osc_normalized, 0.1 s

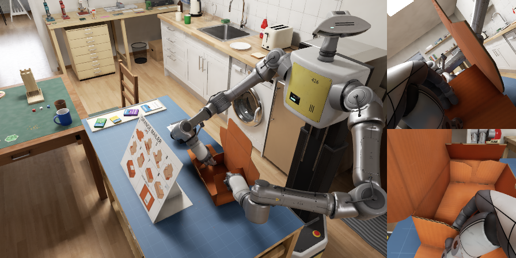R 516 -125 29, -57 7 -82, 18 98 -5, 0, tips 19 43 121, 20 57 122, 7 49 68, -11 47 60. L 572 114 105, -7 -57 -82, 10 81 -57, 23, tips 16 -33 132, 24 -71 133, 6 -73 134, -11 -44 71. Base. Camera 1076 748 992, -37 -72 -59, -89 46 -1

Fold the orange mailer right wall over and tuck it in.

[0.000, 0.002, 0.001, 0.000, 0.000, 0.000, 1.00, 0.000, 0.000, 0.000, 0.000, 0.000, 0.000, 0.000, 0.000, 0.000, 0.000, 0.000, 0.000, -0.007, -0.024, -0.054, 0.100, -0.015, -0.001, 0.16, 0.000, -0.009, -0.004, 0.000, 0.000, 0.000, 0.000, 0.000, 0.000, 0.000, 0.000, 0.000, 0.000, 0.000, 0.000]
